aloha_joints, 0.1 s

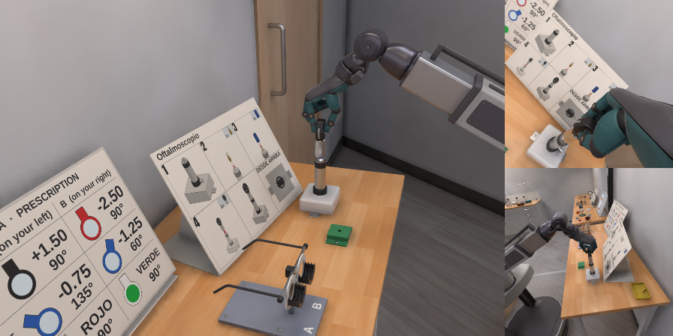R joints -12 117 108 4 -80 -5, 663 157 227, 0 0 -100, 95 30 0, 14, tips 15 32 122, 24 61 123, 6 61 123, -8 29 64, -17 31 56. Torso joints 510. Base. Camera 125 1098 646, 57 -70 -44, -79 -61 -5
[-0.207, 2.042, 0.108, 0.063, -1.398, -0.087, 0.16, 0.015, 0.032, 0.122, 0.024, 0.061, 0.123, 0.006, 0.061, 0.123, -0.008, 0.029, 0.064, -0.017, 0.031, 0.056, 0.510, 0.000, 0.000, 0.000]

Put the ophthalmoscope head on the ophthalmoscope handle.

[-0.207, 2.030, 0.104, 0.062, -1.387, -0.087, 0.00, 0.019, 0.056, 0.112, 0.022, 0.049, 0.119, 0.006, 0.051, 0.118, -0.008, 0.029, 0.063, -0.016, 0.031, 0.058, 0.510, 0.000, 0.000, 0.000]
